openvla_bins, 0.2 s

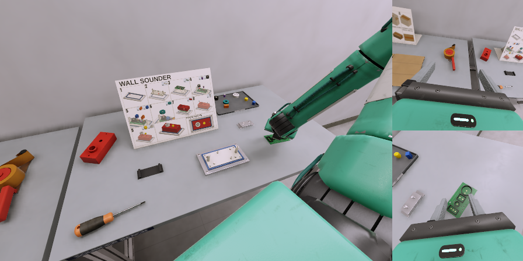R 379 6 728, 39 14 91, 84 36 -41, 54. L -595 169 139, -25 -19 95, 96 -17 22, 110. Base. Head -34 43. Camera 553, 0 -74 -68

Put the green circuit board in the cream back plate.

139 127 132 128 150 146 126 128 128 128 128 128 128 255 128 128 128 128 128
